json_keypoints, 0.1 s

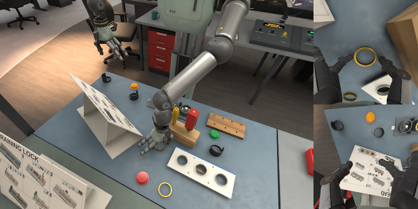R 442 -278 316, 0 0 -100, 0 100 0, 65, tips 0 -42 145, 23 102 129, 0 40 147, -23 102 129. L 636 126 18, -1 -1 -100, -71 71 0, 63, tips 0 42 145, 23 -103 129, 0 -39 147, -23 -101 130. Base. Camera 1024 277 759, -62 -28 -73, -44 90 2
{"right": {"points": [441.8, -278.0, 436.4, 442.4, -319.9, 316.3, 442.1, -235.2, 316.6], "thumb": [0.0, -42.4, 145.0], "index": [23.0, 102.1, 129.2], "middle": [0.0, 40.1, 146.6], "ring": [-23.0, 102.1, 129.2]}, "left": {"points": [637.8, 127.5, 138.2, 606.9, 155.6, 18.3, 665.9, 96.8, 18.3], "thumb": [0.0, 41.6, 144.9], "index": [23.0, -102.9, 129.0], "middle": [0.0, -39.4, 146.9], "ring": [-23.0, -101.3, 130.4]}, "base": [0.0, 0.0, 0.000]}

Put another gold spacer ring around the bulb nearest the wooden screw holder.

{"right": {"points": [441.5, -278.0, 436.5, 442.1, -319.9, 316.3, 441.8, -235.2, 316.6], "thumb": [0.0, -41.9, 145.0], "index": [23.0, 102.4, 129.0], "middle": [0.0, 40.0, 146.3], "ring": [-23.0, 102.4, 129.0]}, "left": {"points": [637.3, 127.1, 138.1, 606.7, 155.4, 18.0, 665.9, 96.4, 18.2], "thumb": [0.0, 41.2, 144.9], "index": [23.0, -102.8, 129.1], "middle": [0.0, -39.8, 146.9], "ring": [-23.0, -102.8, 128.8]}, "base": [-0.1, -0.1, 0.000]}
